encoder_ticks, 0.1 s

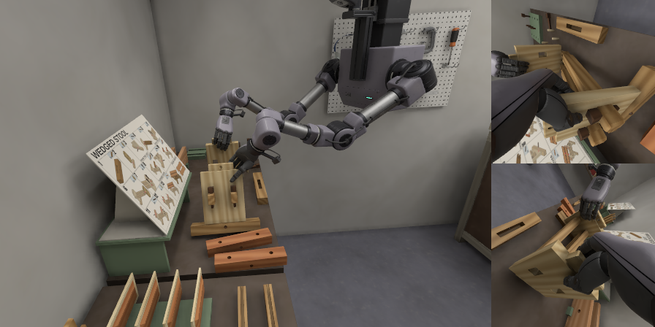R joints 46 2 79 32 -97 -69, 668 -204 1008, 29 -10 -95, 27 96 -2, 18, tips 15 29 125, 22 62 126, 5 62 126, -12 61 122, -30 57 109. L joints 51 -12 62 21 -84 -123, 732 85 987, 75 -1 -67, 34 87 37, 18, tips 15 -29 124, 22 -62 125, 5 -62 125, -12 -61 122, -31 -59 109. Torso joints 624. Base. Camera 1003 884 1416, -34 -85 -40, -92 40 -5
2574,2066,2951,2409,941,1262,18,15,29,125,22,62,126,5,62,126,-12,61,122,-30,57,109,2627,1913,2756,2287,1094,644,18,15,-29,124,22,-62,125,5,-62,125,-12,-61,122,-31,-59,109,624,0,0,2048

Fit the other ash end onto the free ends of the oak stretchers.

2575,2066,2951,2411,941,1262,3,18,62,112,20,41,118,5,55,123,-12,55,120,-30,56,109,2637,1934,2742,2328,1096,653,3,19,-61,111,21,-45,119,5,-53,122,-12,-55,120,-31,-58,109,624,0,0,2048
